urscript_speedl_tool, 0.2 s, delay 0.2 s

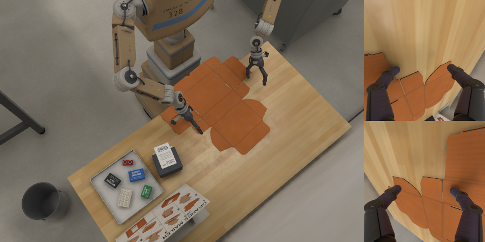R 109 1565 553, 47 84 -28, -45 49 75, 102, tips 0 -56 146, 0 62 146. L 450 1568 827, 16 83 -53, 59 -51 -63, 99, tips 0 56 146, 0 -59 146. Base. Camera 1613, 2 94 35, 100 -3 0

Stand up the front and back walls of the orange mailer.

speedl(in_tool([0.026, 0.072, -0.048, 0.04, 0.09, 0.18]), a=5) # right
rq_move(53) # right
set_thumb([0.000, 0.000, 0.000]) # right
set_index([0.000, -0.008, 0.000]) # right
speedl(in_tool([-0.002, 0.001, 0.001, 0.00, 0.00, 0.00]), a=5) # left
rq_move(57) # left
set_thumb([0.000, 0.000, 0.000]) # left
set_index([0.000, 0.010, -0.001]) # left
set_base([0.000, 0.000, 0.00])
